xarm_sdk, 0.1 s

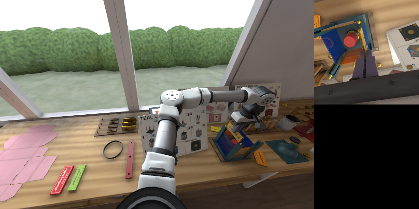R 552 -470 212, -1 0 -100, 1 100 0, 2. Base. Head -7 39. Camera 255 -10 675, 77 -9 -63, -12 -99 0
arm.set_servo_cartesian([552.2, -470.2, 212.4, -179.8, -0.3, 179.6])
arm.set_gripper_position(14)
base.move(0.0, 0.0, 0.0)
head.move(-7.0, 38.9)

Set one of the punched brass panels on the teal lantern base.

arm.set_servo_cartesian([552.2, -470.3, 211.2, -179.8, -0.3, 179.6])
arm.set_gripper_position(1)
base.move(-0.1, 0.0, 0.0)
head.move(-7.1, 38.9)
